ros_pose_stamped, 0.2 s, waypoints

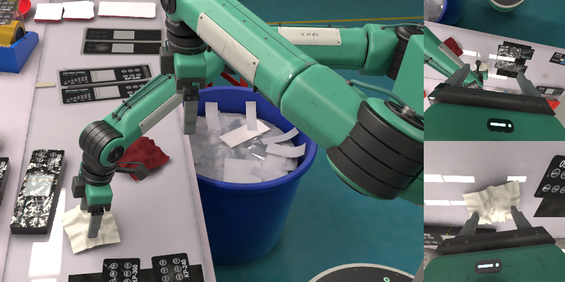R 809 -90 780, 20 5 -98, -21 98 0, 75. L 617 -27 1121, 0 0 -100, 0 100 0, 110. Camera 725 739 1679, -16 -76 -63, -99 15 7
right_pose: {position: {x: 0.8089, y: -0.0904, z: 0.7805}, orientation: {x: -0.104, y: 0.989, z: 0.012, w: 0.102}}
right_gripper: {position: 0.0750}
left_pose: {position: {x: 0.6165, y: -0.0269, z: 1.1205}, orientation: {x: 0.000, y: -1.000, z: -0.001, w: 0.001}}
left_gripper: {position: 0.1100}

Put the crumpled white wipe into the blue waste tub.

right_pose: {position: {x: 0.8085, y: -0.0909, z: 0.7784}, orientation: {x: -0.104, y: 0.989, z: 0.013, w: 0.102}}
left_pose: {position: {x: 0.6167, y: -0.0266, z: 1.1204}, orientation: {x: 0.000, y: -1.000, z: -0.001, w: 0.001}}
